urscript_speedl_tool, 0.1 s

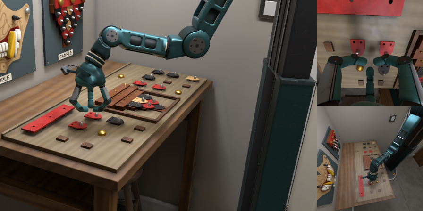R -179 534 1174, 1 100 0, 78 -1 63, 18, tips 0 -17 136, 15 9 136, -15 9 137. Base. Camera 601, 3 39 92, 100 -7 0

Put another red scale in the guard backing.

speedl(in_tool([-0.022, -0.098, 0.039, 0.00, 0.00, 0.00]), a=5)
rq_move(224)
set_thumb([0.000, 0.000, 0.000])
set_index([0.000, 0.000, 0.000])
set_middle([0.000, 0.000, 0.000])
set_base([0.000, 0.000, 0.00])
